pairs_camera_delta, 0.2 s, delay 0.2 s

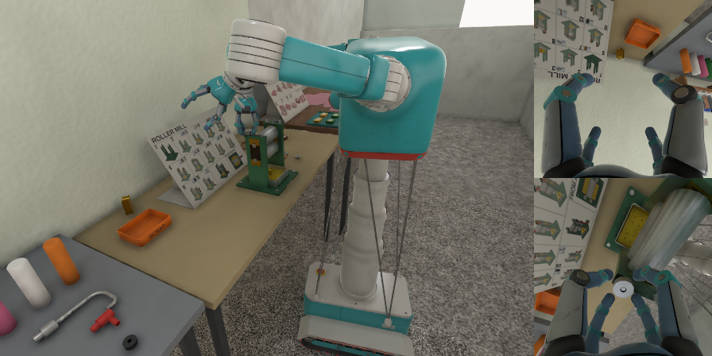R -71 -178 1077, 5 87 49, 70 32 -64, 39, tips 0 -27 123, 26 0 123, 0 26 123, -26 0 123. L -196 -196 853, -73 55 40, 41 82 -39, 103, tips 0 59 123, 59 0 123, 0 -58 124, -59 0 123. Base. Camera 619, -6 -87 -49

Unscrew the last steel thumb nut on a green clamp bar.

R: position x=+0 y=+0 z=+0 rotation rx=+2.6 ry=+43.4 rz=+24.5 grip=-7 thumb thumb_x=+0 thumb_y=+3 thumb_z=+0 index index_x=-4 index_y=+0 index_z=-1 middle middle_x=+0 middle_y=-4 middle_z=-1 ring ring_x=+4 ring_y=+0 ring_z=-1 | L: position x=+0 y=+0 z=+0 grip=+1 thumb thumb_x=+0 thumb_y=+0 thumb_z=+0 index index_x=+0 index_y=+0 index_z=+0 middle middle_x=+0 middle_y=+0 middle_z=+0 ring ring_x=+0 ring_y=+0 ring_z=+0
